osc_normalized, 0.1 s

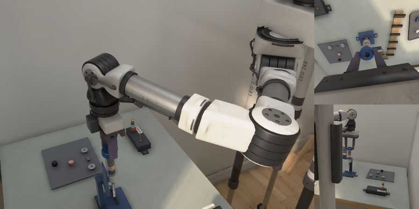R 728 -50 211, 1 0 -100, -4 100 0, 39. Base. Camera 892 515 724, -40 -74 -55, -88 47 0

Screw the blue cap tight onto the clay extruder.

[0.000, 0.000, 0.000, 0.003, 0.000, -0.168, 0.01, 0.000, 0.000, 0.000]
